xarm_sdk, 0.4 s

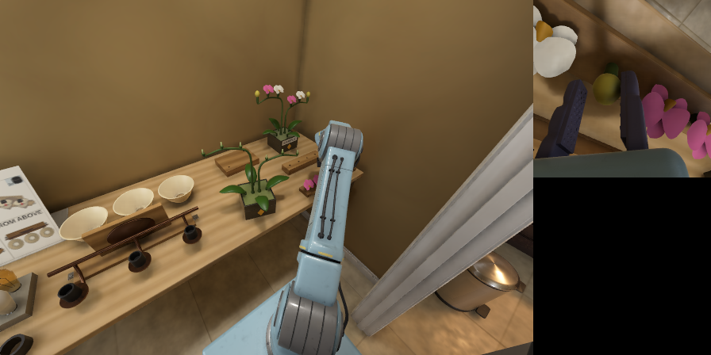R 449 -526 60, -14 -14 -98, -70 71 0, 33. Camera 9 136 696, 61 -43 -66, -58 -82 0
arm.set_servo_cartesian([448.7, -525.8, 60.1, 179.9, -11.3, -135.3])
arm.set_gripper_position(386)

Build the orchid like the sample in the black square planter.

arm.set_servo_cartesian([448.8, -525.9, 59.7, 179.9, -11.3, -135.3])
arm.set_gripper_position(174)
